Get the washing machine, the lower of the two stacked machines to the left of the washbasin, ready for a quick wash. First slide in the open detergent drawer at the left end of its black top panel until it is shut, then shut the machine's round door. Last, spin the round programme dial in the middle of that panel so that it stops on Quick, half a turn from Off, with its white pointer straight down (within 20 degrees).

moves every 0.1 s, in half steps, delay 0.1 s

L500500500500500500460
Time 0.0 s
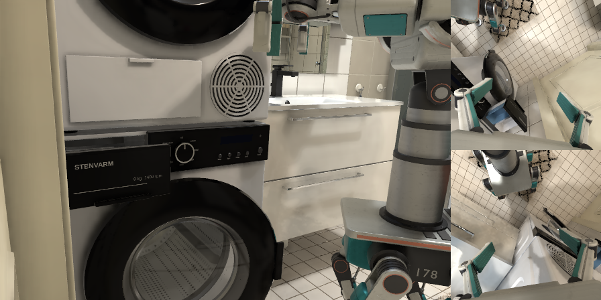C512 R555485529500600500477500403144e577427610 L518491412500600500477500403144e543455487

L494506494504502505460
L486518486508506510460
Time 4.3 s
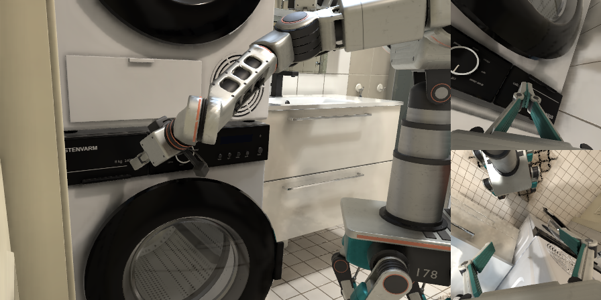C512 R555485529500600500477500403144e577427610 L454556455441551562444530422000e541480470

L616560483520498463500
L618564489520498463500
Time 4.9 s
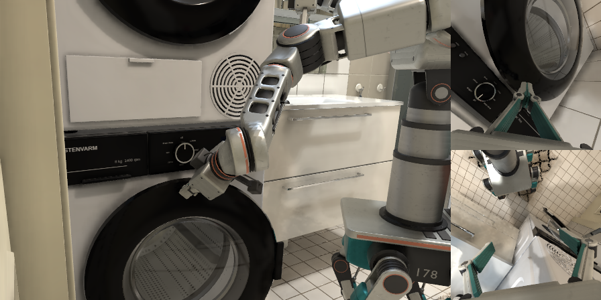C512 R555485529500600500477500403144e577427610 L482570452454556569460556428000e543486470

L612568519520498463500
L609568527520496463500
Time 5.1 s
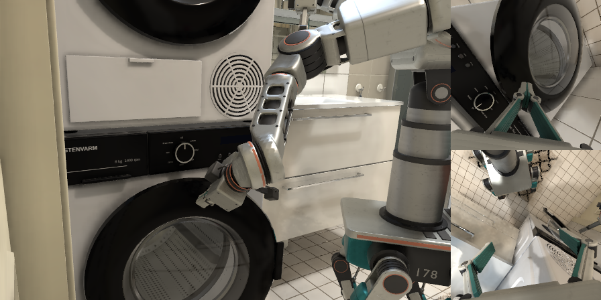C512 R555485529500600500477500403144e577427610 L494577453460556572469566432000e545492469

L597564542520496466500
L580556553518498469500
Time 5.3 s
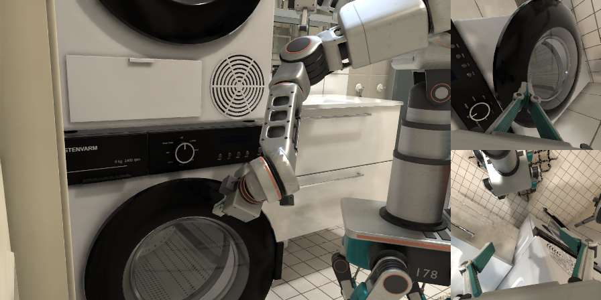C512 R555485529500600500477500403144e577427610 L504583456465556575477573435000e546495470

L550540566517498475500
L522524572512500482500
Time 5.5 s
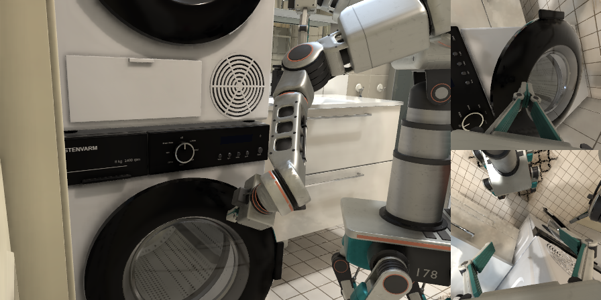C512 R555485529500600500477500403144e577427610 L510588460470555578485578440000e548498472

L499512574511500491500
L487504570511500498500
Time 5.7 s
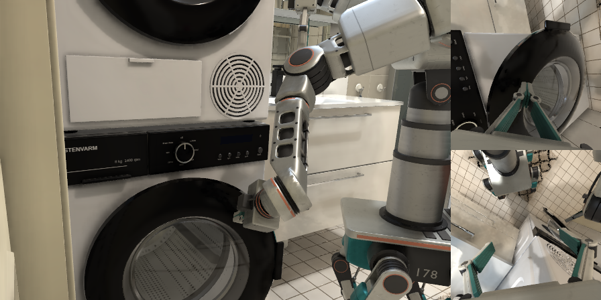C512 R555485529500600500477500403144e577427610 L512590465471553580488581442000e549498473

L481502569511500502500
L475502570512500503500
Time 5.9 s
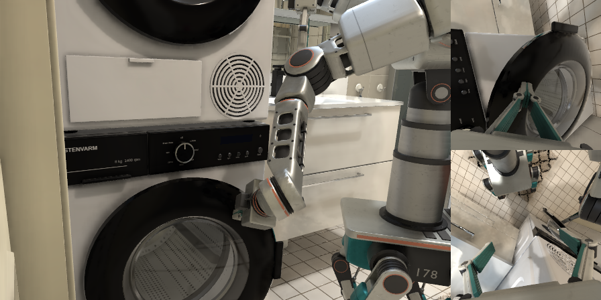C512 R555485529500600500477500403144e577427610 L510590473472550582489583445000e550499477

L474500569511500505500
L474500564511498505500
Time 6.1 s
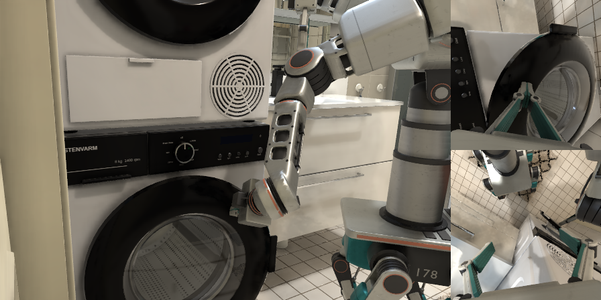C512 R555485529500600500477500403144e577427610 L508590479472547584488585448000e550499478

L476500554508498503500
L481500540506498502500
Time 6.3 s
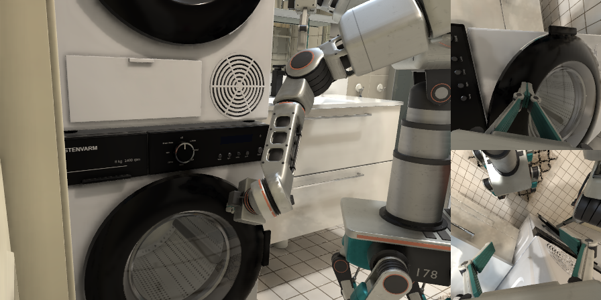C512 R555485529500600500477500403144e577427610 L506590484471544585487586451000e551499480

L487500523
L495500511502500501500
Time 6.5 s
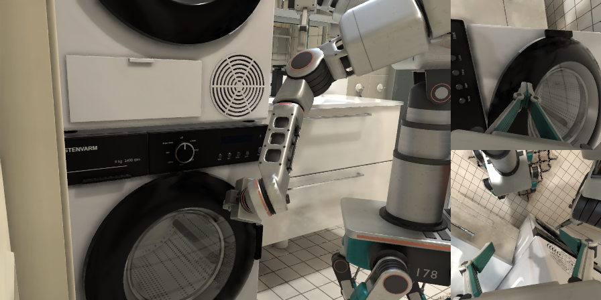C512 R555485529500600500477500403144e577427610 L504590487470543585487587452000e551499480

hold
hold
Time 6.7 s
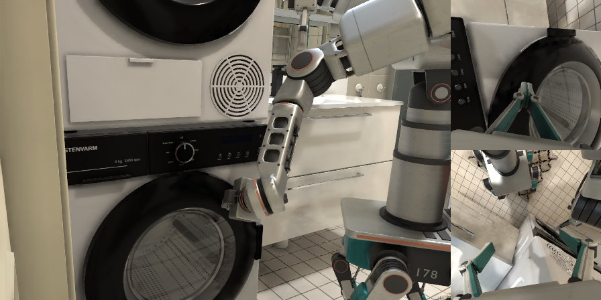C512 R555485529500600500477500403144e577427610 L504590489470542586487587453000e551499480

hold
L501486477508496498500e506516494
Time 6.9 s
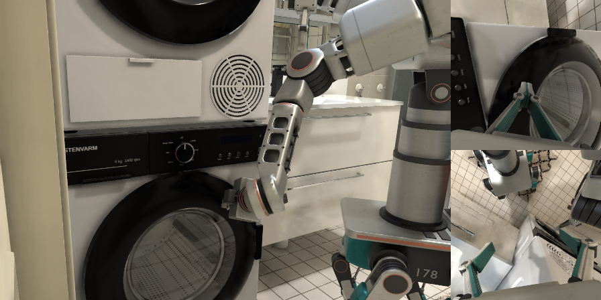C512 R555485529500600500477500403144e577427610 L504590489470542586487587453000e551499480

L499466454517492497540e505520482
L488440432526486493540
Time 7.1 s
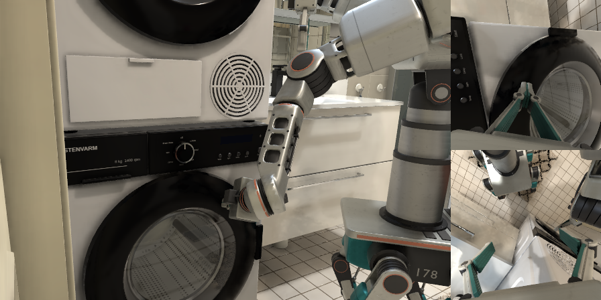C512 R555485529500600500477500403144e577427610 L504588486469539587489589456000e552501479

L470416425533482493540
L453400426539480492540
